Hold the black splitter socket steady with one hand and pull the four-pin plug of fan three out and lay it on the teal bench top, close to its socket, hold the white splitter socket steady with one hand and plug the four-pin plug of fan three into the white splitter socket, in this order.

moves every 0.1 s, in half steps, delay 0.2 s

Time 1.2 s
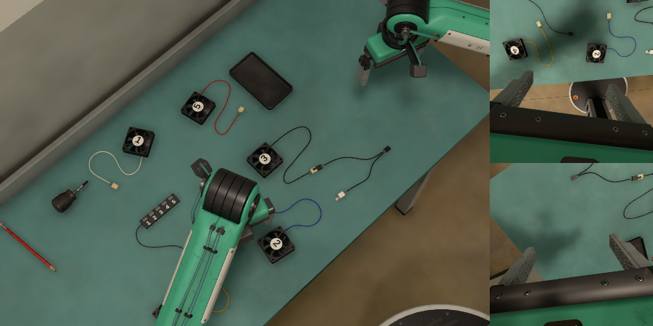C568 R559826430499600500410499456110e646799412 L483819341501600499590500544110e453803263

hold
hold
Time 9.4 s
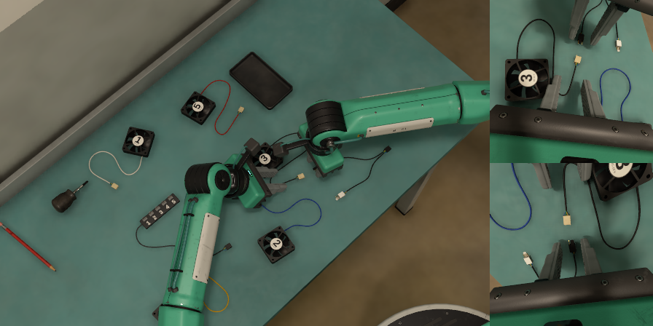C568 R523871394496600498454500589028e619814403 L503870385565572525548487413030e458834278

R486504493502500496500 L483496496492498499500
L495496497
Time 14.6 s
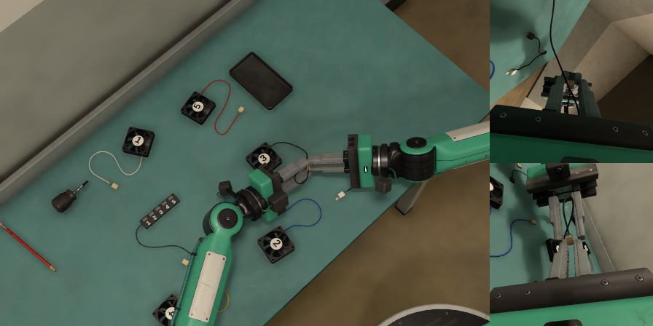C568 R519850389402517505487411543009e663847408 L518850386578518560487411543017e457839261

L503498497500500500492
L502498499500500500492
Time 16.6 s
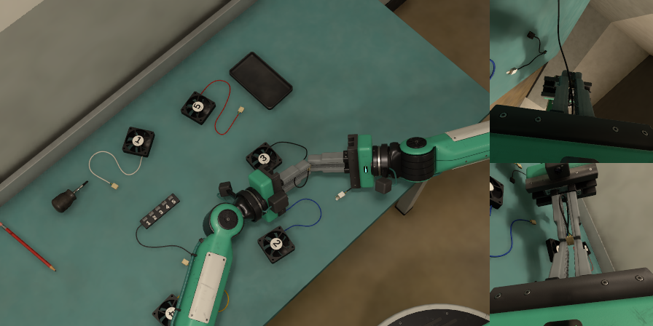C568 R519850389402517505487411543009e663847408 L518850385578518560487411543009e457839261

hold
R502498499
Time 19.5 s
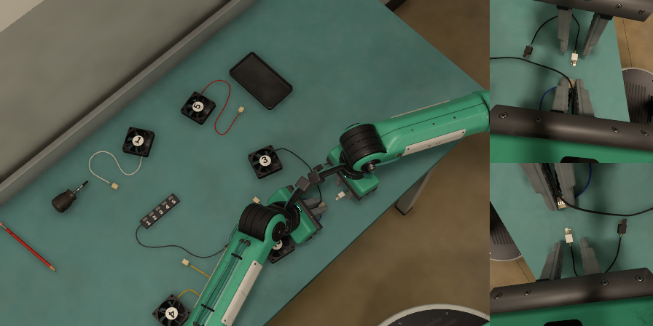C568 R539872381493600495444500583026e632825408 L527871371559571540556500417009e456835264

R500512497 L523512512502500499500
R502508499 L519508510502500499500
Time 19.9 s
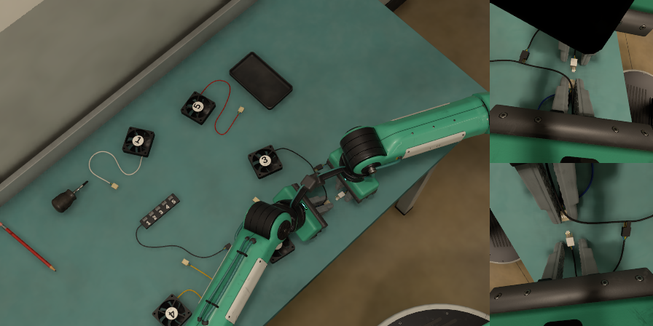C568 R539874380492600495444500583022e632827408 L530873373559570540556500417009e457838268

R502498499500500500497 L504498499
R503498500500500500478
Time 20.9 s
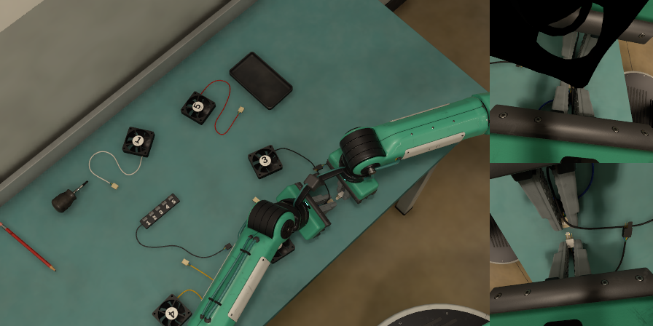C568 R539875380492600495444500583009e632828407 L532874374560569540556500417009e457838269

hold
hold
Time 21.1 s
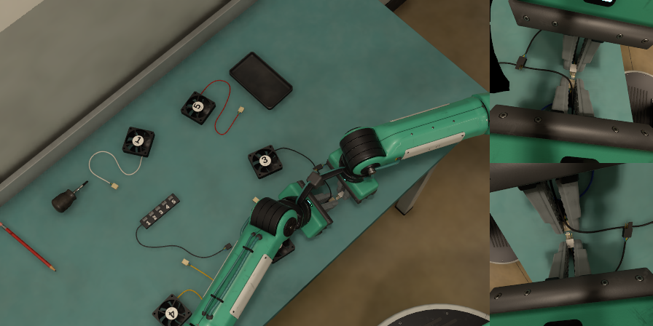C568 R539875380492600495444500583009e632828407 L533874375559570540556500417009e457839270

hold
L504498502
L507498502
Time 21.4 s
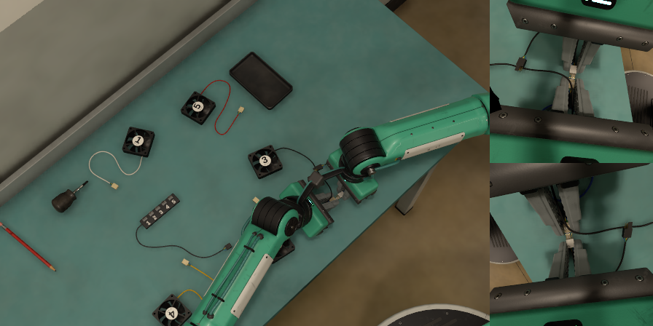C568 R539875380492600495444500583009e632827407 L533874375559570540556501417009e457839271

L510498502
L511498504
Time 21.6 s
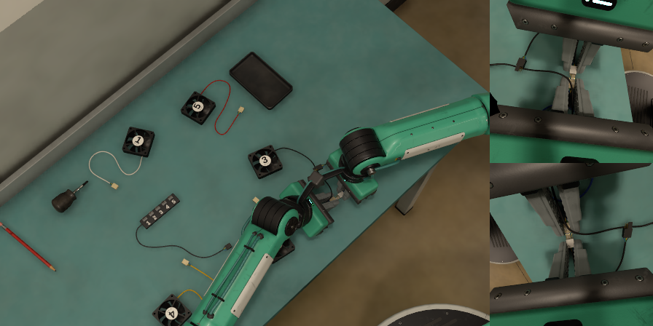C568 R539875380492600495444500583009e632827407 L533874375559570540556500417009e458839271

hold
hold
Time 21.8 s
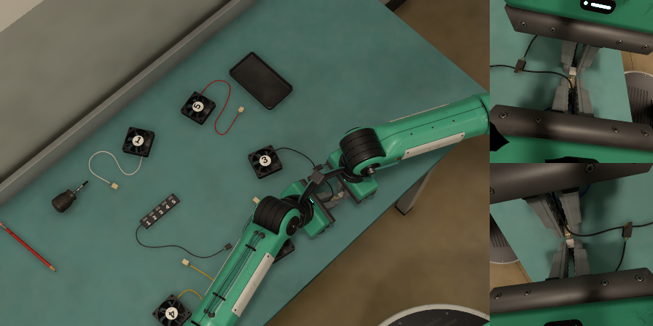C568 R539875380492600495444500583009e632827407 L534874375558571540556501417009e458839272

hold
R499498496 L508498504
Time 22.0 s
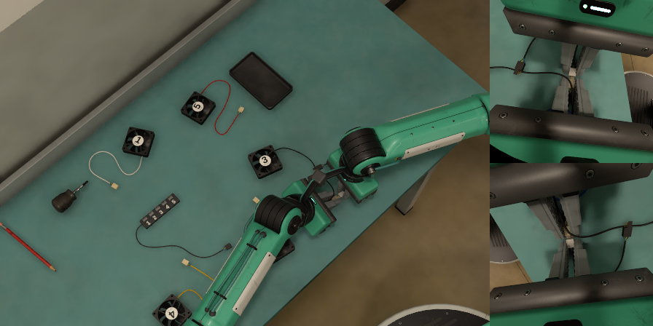C568 R539875381492600495444500583009e632827407 L534874375558571540556501417009e458839272

R498498494 L512498505
R495498494 L514498507
R494498492 L516498507
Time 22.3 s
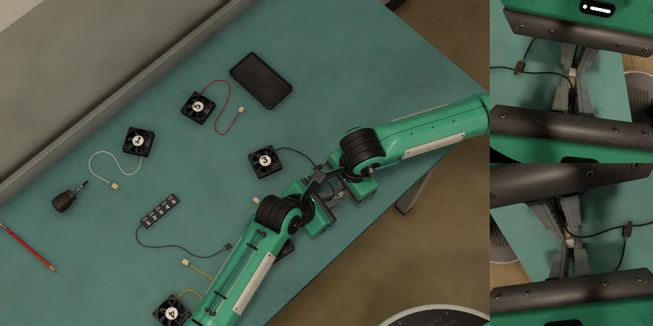C568 R539875381493600496445500583009e632827407 L535874376558571540556501417009e458839273

hold
hold
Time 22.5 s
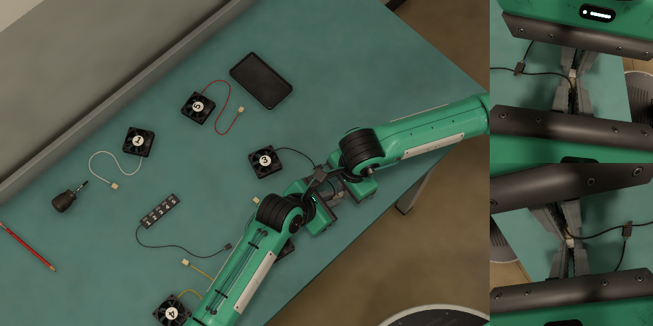C568 R539875381493600496445500583009e632827407 L535874376558571539556501417009e458839273

L511498504
hold
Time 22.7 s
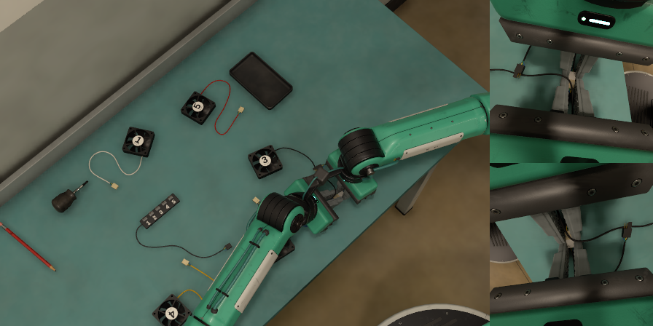C568 R539875380493600496445500583009e632827407 L535874376558571539556500417009e458839274

hold
R499498496 L506498500
R503498497 L503498497
L502500499
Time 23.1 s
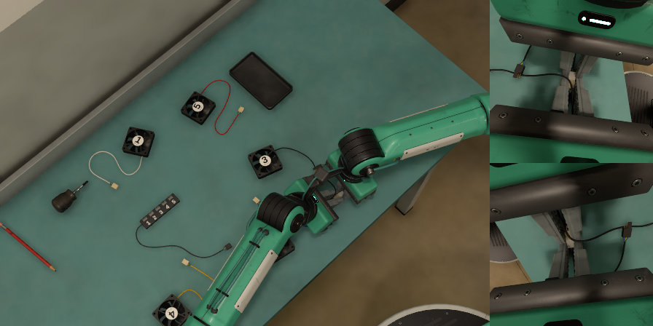C568 R539875380493600496445500583009e632827407 L535874376558571539556500417009e458839274

L502500499
hold
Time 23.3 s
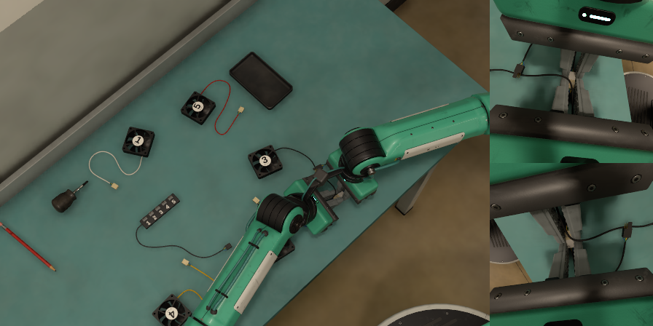C568 R539875380492600495444500583009e632827407 L536874376559570540556501417009e458839273

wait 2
L502500499500500500515
hold
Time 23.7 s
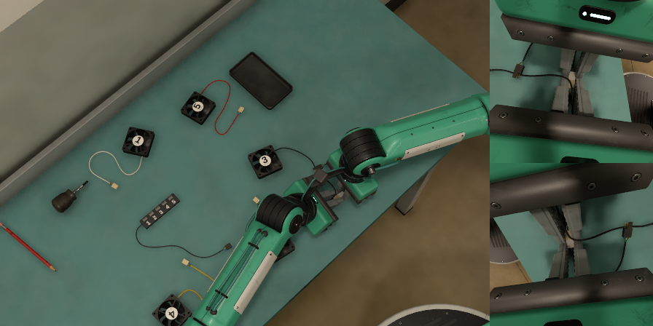C568 R539875380492600495444500583009e632827407 L536874376559570540556500417009e458840273

hold
L503500497
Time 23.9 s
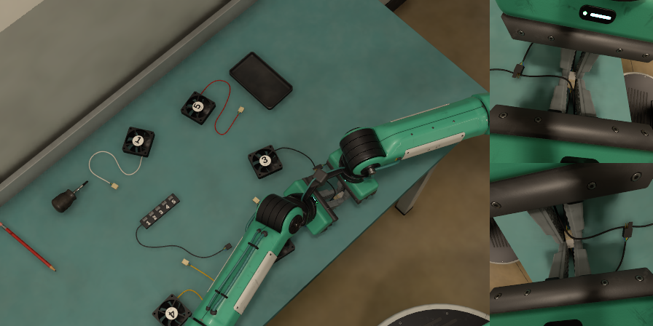C568 R539875380492600495444500583009e632827407 L535874376559570540556500417023e458840273

L496496493
L484490485
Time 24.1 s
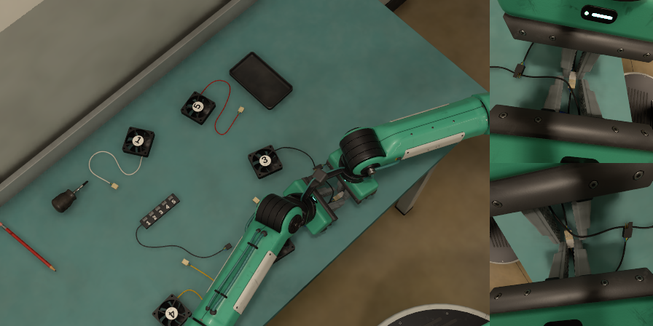C568 R539875380492600495444500583009e632827407 L535874376559570540556500417024e458840273

L469478476
L458462470
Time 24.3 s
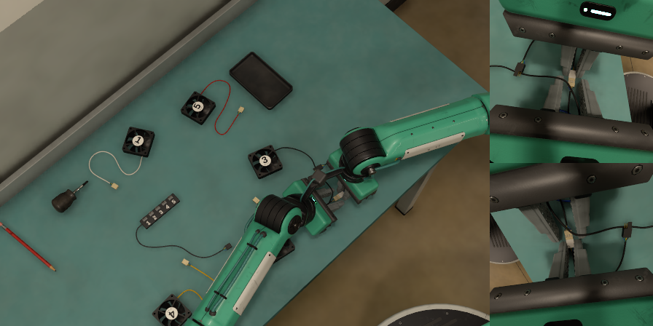C568 R539875380492600495444500583009e632827407 L534874375559570540556500417024e458840273

R503498500500500500518 L457448468500502500503e488464458
L460440471
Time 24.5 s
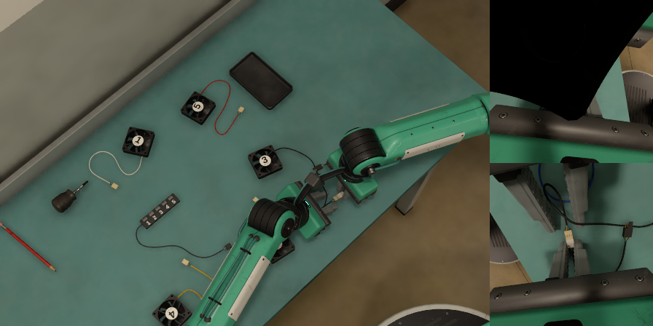C568 R539875380492600495444500583009e632827407 L530871372559570540556500417024e457838269

R503486500500502500510 L468438478498500501506
R502464499 L476442481
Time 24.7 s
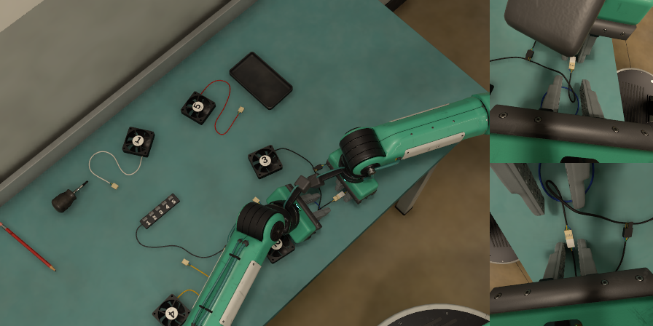C568 R539875380492600495444500583027e632827407 L525865369559570540555500417027e456834264

R503438497500500500510 L486454486500500500507
R504416499 L491468492
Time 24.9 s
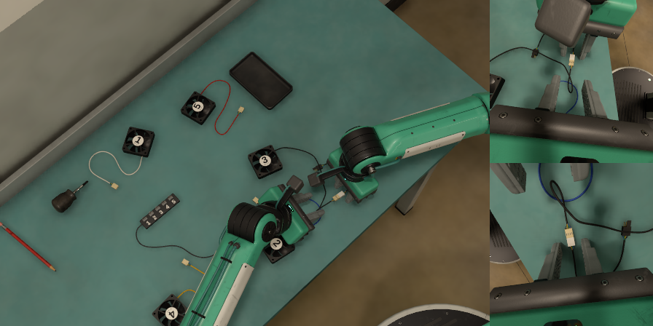C568 R539873380492600495445500584030e632827407 L522859367559571540556500417033e455830260

R503416500501500502510 L498482494
R502436499 L500492497
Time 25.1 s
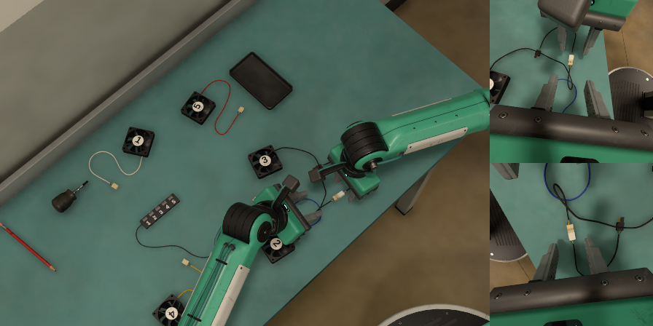C568 R539866380492600495445500583040e632824408 L520854366559570540556500417040e454828259

R503462497 L503496500
R503482500
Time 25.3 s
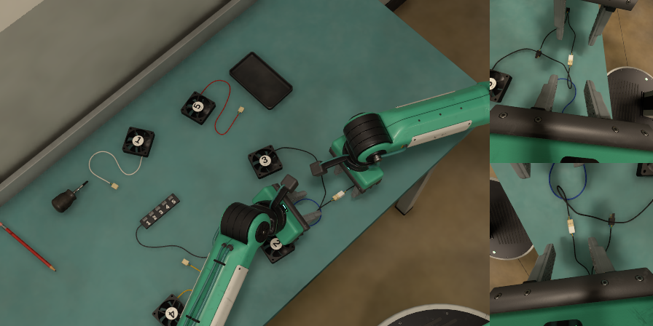C568 R539857380492600496445499584050e631819408 L520853365559570540556500417040e454828258

hold
hold
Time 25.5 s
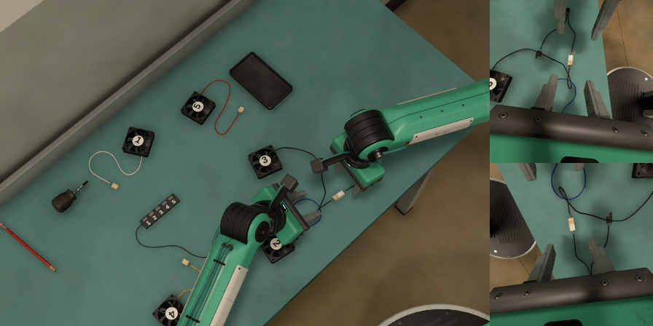C568 R539854380492600496445499584050e631816408 L520853365559570540556500417040e454828258

hold
hold
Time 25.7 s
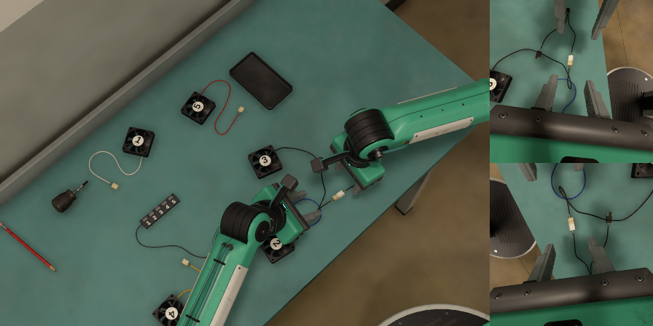C568 R539854380492600496445499584050e631816408 L520853366559570540556500417040e454828258

hold
hold
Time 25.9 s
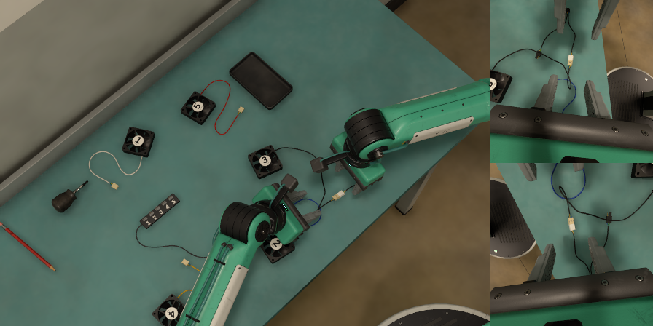C568 R539854380492600496445499584050e631816408 L520853366559570540556500417040e454828258

hold
hold
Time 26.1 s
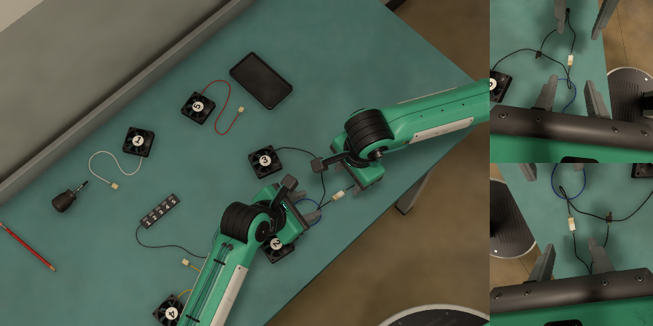C568 R539854380492600496445499584050e631816408 L520853366559570540556500417040e454828258

hold
hold
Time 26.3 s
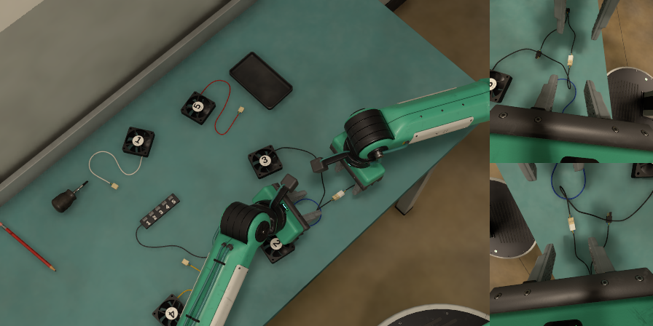C568 R539854380492600495445499584050e631816408 L520853366559570540556500417040e454828258

hold
hold
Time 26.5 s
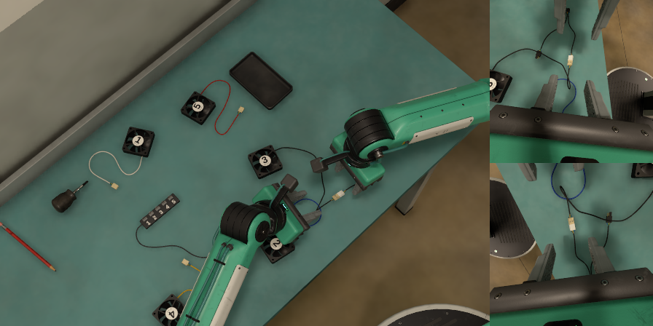C568 R539854380492600495445499584050e631816408 L520853366559570540556500417040e454828258

hold
hold
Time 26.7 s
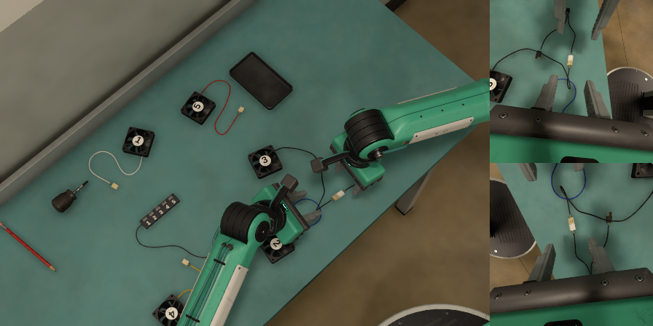C568 R539854380492600495445499584050e631816408 L520853366559570540556500417040e454828258

hold
hold
